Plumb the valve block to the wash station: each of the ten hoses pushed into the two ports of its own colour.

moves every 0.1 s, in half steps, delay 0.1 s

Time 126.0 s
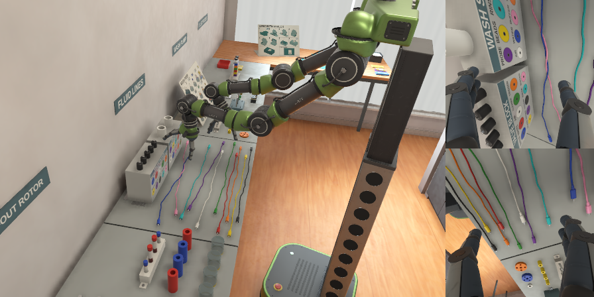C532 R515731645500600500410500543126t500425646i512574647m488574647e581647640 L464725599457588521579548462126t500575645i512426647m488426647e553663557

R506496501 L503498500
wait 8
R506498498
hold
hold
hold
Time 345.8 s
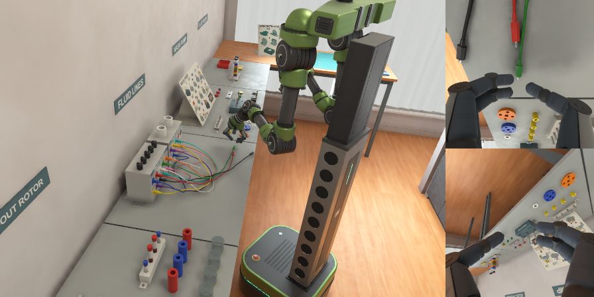C532 R606706735460588526424484436047t500467630i512532631m488531630e657695647 L533754668501599512403498524017t500518630i512483631m488483631e577697575

hold
L499510496
L499524493
L498542488
L498554488501498502500
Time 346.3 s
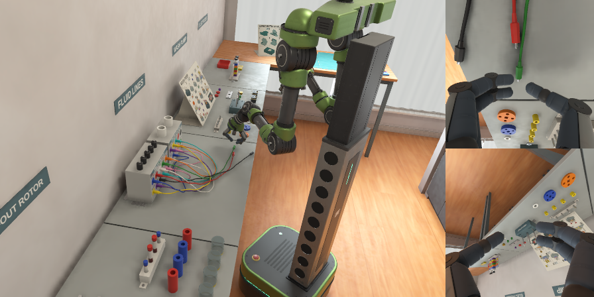C532 R606706735460588526424484436047t500467630i512532631m488531630e657695647 L533756667502599512403499524017t500518630i512483631m488483631e577697575

L498554488
L499546493t500496500i500504500m500504500
L499530496t500495500i500505500m500505500
L500516497500500500500t500495500i500505500m500505500
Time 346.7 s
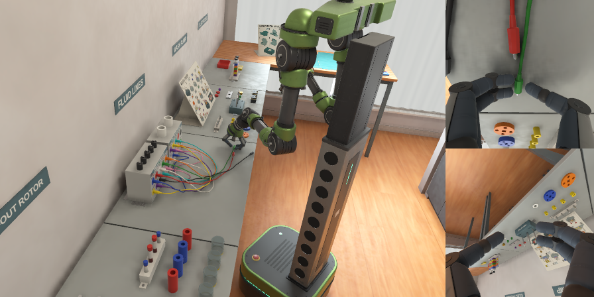C532 R606706735460588526424484436047t500467630i512532631m488531630e657695647 L533764666501599513403498523014t500516630i512485631m488484631e577697574

Lt500495500i500505500m500505500
Lt500500499i500502500m500500499
Lt500491494i500506496m500507496
Lt500483487i500513492m500514492
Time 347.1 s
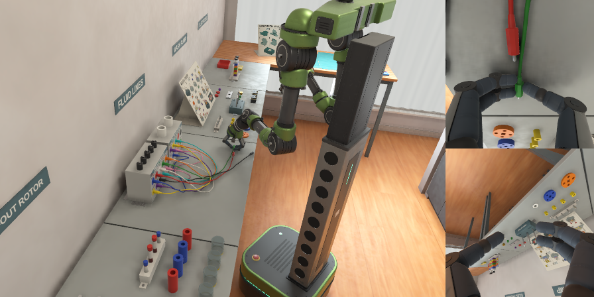C532 R606706735460588526424484436047t500467630i512532631m488531630e657695647 L533765666501599513403498523008t500513629i512488631m488487631e577697574

L502502499t500477481i500517489m500519489
L502498499i500518489m500518489
L496486498500496500500t500482486m500518488
L488468497500490500500
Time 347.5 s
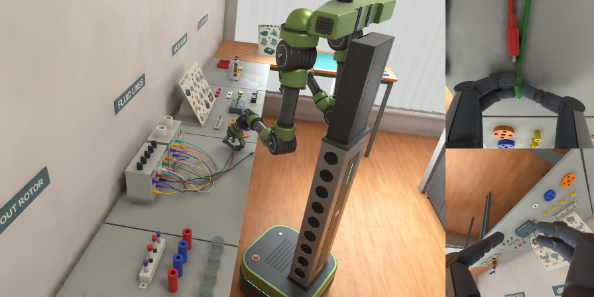C532 R606706735460588526424484436047t500467630i512532631m488531630e657695647 L533765666501599512403498523002t500508625i512488630m488488630e577697574

L467450493500472500500
L444438488500454500500
L422442483499438498500
L407450479497426500500
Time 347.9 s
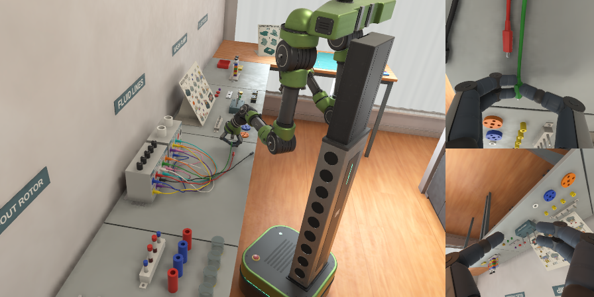C532 R606706735460588526424484436047t500467630i512532631m488531630e657695647 L529759665500599512401498512002t500508625i512489630m488488630e577697576

L399462478497420500500
L396474478497418500500
L396482475499416498500
L396488473499416498500
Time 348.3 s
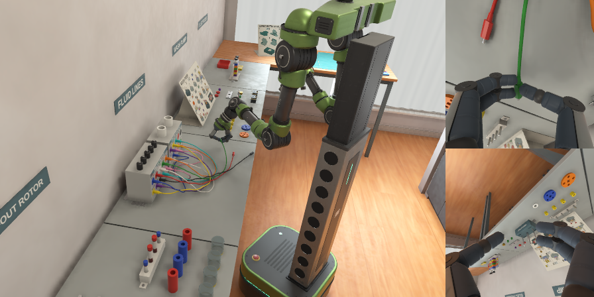C532 R606706735460588526424484436047t500467630i512532631m488531630e657695647 L511752662496599510406500466002t500508625i512489630m488488630e572696585

L398492471499416498500
L398494471497418500500
L399498473497418500500
L400502474497418500500
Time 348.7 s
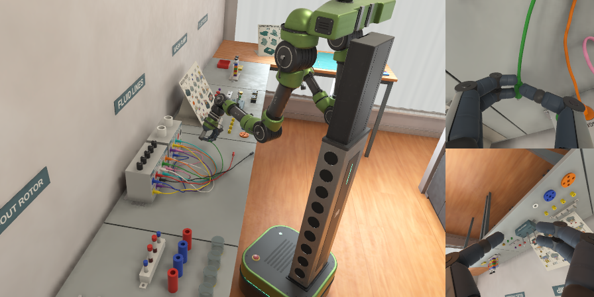C532 R606706735460588526424484436047t500467630i512532631m488531630e657695647 L495751658493599507431500428002t500508625i512489630m488488630e564694595

L407508479499420498500
L414512484500428500500
L426514490500444500500
L441512496500462500500
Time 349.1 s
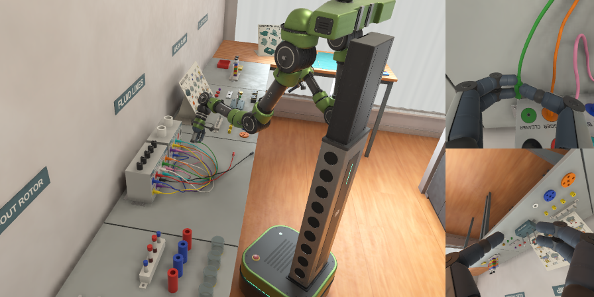C532 R606706735460588526424484436047t500467630i512532631m488531630e657695647 L480753655491600504466500406002t500508625i512489630m488488630e551689605

L463506499500478500500
L482502499
hold
hold
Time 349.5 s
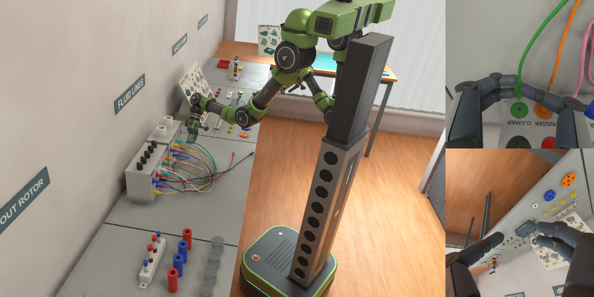C532 R606706735460588526424484436047t500467630i512532631m488531630e657695647 L474754655491600502479500402002t500508625i512489630m488488630e543684610

hold
hold
hold
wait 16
L483498498
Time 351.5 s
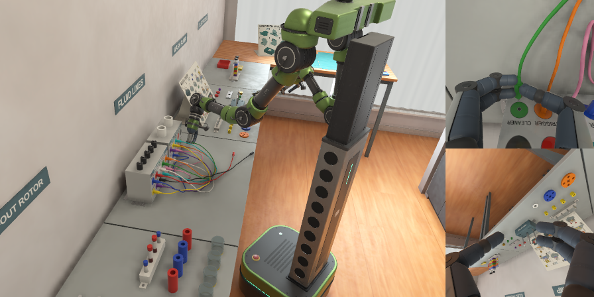C532 R606706735460588526424484436047t500467630i512532631m488531630e657695647 L474754655491600502479500402002t500508625i512489630m488488630e543684610

L470500498
L462498500
L464498500
L468498502
